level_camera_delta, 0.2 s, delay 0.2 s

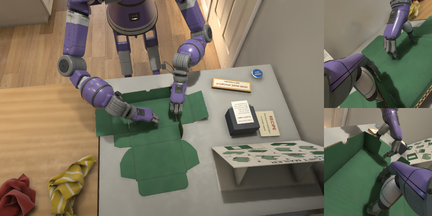R -86 1014 450, 1 100 -1, 99 0 11, 72, tips 16 1 125, 20 90 125, 4 88 125, -13 92 122. L 54 984 517, -1 100 -7, 12 7 99, 47, tips 14 -15 125, 21 -76 125, 4 -77 125, -12 -78 122. Base. Camera 1030, -1 89 46, 100 1 0

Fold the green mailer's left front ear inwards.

R497519503501499500485t499508500i501498500m500502500r500500500 L499500502502499500499t501499500i500500500m500500500r500500500 B500500500
